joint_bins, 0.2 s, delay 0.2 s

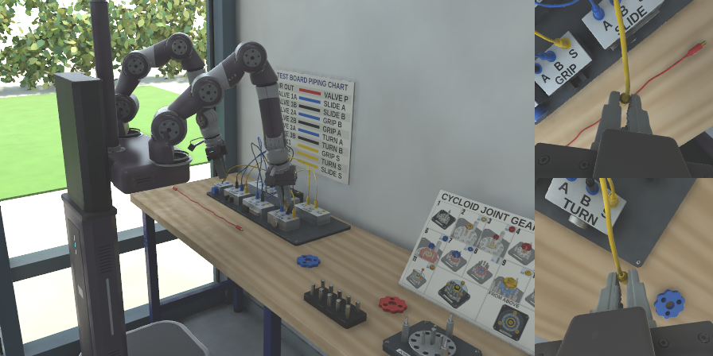R joints 27 48 -8 130 -78 -9 10, 406 -329 891, 24 4 -97, 65 -75 13, 11. L joints -28 22 33 114 -42 -4 22, 368 11 900, 19 -16 -97, -75 -66 -4, 12. Torso joints 742. Base. Camera -609 -1631 1517, 56 77 -31, 81 -58 1

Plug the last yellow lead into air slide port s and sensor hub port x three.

136 147 123 99 103 99 153 1 115 127 149 105 208 112 81 0 125 128 128 128
